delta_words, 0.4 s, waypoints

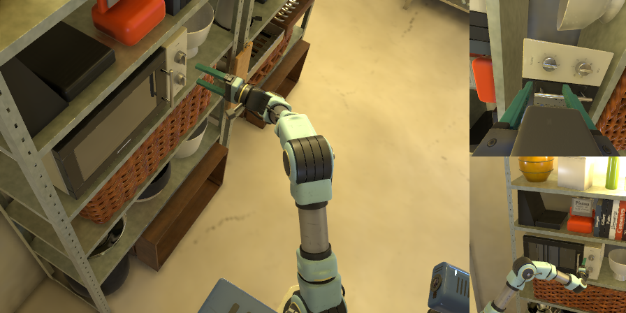R 8 1054 968, -87 6 48, 8 100 2, 58. Camera 1217, 9 84 54, 99 -11 0

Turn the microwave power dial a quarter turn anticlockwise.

R left 56 down 5 away 67 tipnear 1 cw 4 tipleft 5
